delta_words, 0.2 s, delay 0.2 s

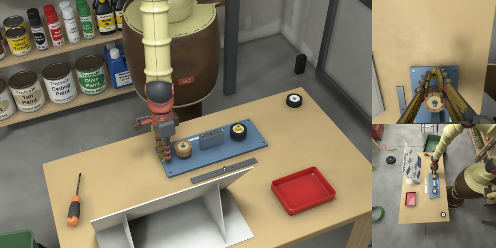R -110 1130 1016, 0 100 -1, -37 1 93, 17. Base. Camera 1166, -3 70 72, 100 4 0

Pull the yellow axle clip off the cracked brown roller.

R down 1 open 16 B500500500
